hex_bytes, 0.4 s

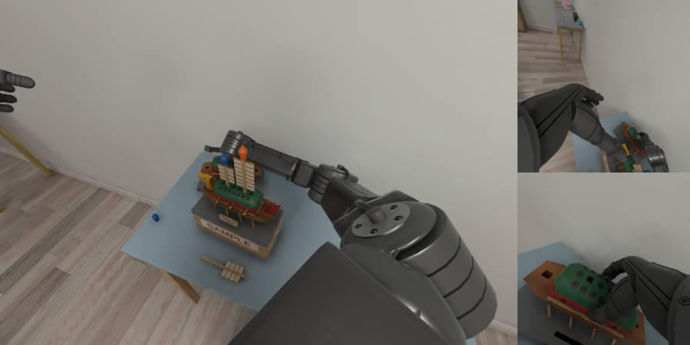R -107 570 580, -21 98 3, 13 0 99, 54, tips 10 5 104, 20 71 106, 6 72 105, -8 36 47, -18 35 43. L -315 126 265, 53 58 61, 84 -33 -42, 81, tips 13 10 103, 18 -89 104, 3 -90 105, -11 -90 102, -24 -88 86. Base. Head -42 47. Camera 667, 0 73 68, 100 0 0

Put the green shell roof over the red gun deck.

84F8AA8157B17FE9848388258117F77FE8127F98008008008008008008008008007FF7FB7FF800800800000800800800800800800800800800800800800800800800800800800800800
